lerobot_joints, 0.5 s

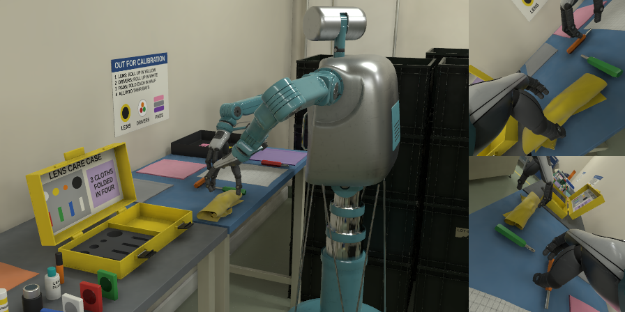R joints 75 2 -87 73 77 -49 -12, 461 134 893, 0 0 -100, 17 99 0, 44, tips 15 18 124, 21 76 125, 4 76 125. L joints 10 95 -46 140 14 -46 84, 338 348 888, 1 0 -100, -100 0 -1, 78, tips 15 0 124, 21 -93 126, 4 -93 125. Torso joints 326. Base. Camera -371 1905 1462, 38 -89 -26, -92 -40 1
{"right_j1.pos": 75.3, "right_j2.pos": 2.5, "right_j3.pos": -87.0, "right_j4.pos": 73.1, "right_j5.pos": 76.9, "right_j6.pos": -49.4, "right_j7.pos": -12.5, "right_grip.pos": 46, "right_thumb_x.pos": 14.8, "right_thumb_y.pos": 17.5, "right_thumb_z.pos": 123.9, "right_index_x.pos": 21.2, "right_index_y.pos": 76.2, "right_index_z.pos": 125.3, "right_middle_x.pos": 3.6, "right_middle_y.pos": 76.3, "right_middle_z.pos": 125.5, "left_j1.pos": 10.2, "left_j2.pos": 95.2, "left_j3.pos": -45.7, "left_j4.pos": 139.8, "left_j5.pos": 14.2, "left_j6.pos": -46.4, "left_j7.pos": 83.6, "left_grip.pos": 81, "left_thumb_x.pos": 14.6, "left_thumb_y.pos": -0.1, "left_thumb_z.pos": 124.4, "left_index_x.pos": 21.3, "left_index_y.pos": -93.2, "left_index_z.pos": 125.5, "left_middle_x.pos": 3.8, "left_middle_y.pos": -93.1, "left_middle_z.pos": 125.2, "t1.pos": 326.2, "forward.pos": 0.0, "left.pos": 0.0, "turn_left.pos": 0.0}

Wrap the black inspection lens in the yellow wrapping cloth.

{"right_j1.pos": 75.3, "right_j2.pos": 2.5, "right_j3.pos": -87.0, "right_j4.pos": 73.1, "right_j5.pos": 76.9, "right_j6.pos": -49.4, "right_j7.pos": -12.5, "right_grip.pos": 46, "right_thumb_x.pos": 14.9, "right_thumb_y.pos": 17.6, "right_thumb_z.pos": 123.9, "right_index_x.pos": 21.2, "right_index_y.pos": 76.4, "right_index_z.pos": 125.2, "right_middle_x.pos": 3.7, "right_middle_y.pos": 75.7, "right_middle_z.pos": 125.4, "left_j1.pos": 18.6, "left_j2.pos": 81.4, "left_j3.pos": -34.5, "left_j4.pos": 129.7, "left_j5.pos": 53.6, "left_j6.pos": -65.4, "left_j7.pos": 50.2, "left_grip.pos": 79, "left_thumb_x.pos": 15.6, "left_thumb_y.pos": -0.6, "left_thumb_z.pos": 124.4, "left_index_x.pos": 21.2, "left_index_y.pos": -92.7, "left_index_z.pos": 125.5, "left_middle_x.pos": 3.8, "left_middle_y.pos": -92.8, "left_middle_z.pos": 125.1, "t1.pos": 326.2, "forward.pos": 0.0, "left.pos": 0.0, "turn_left.pos": 0.0}
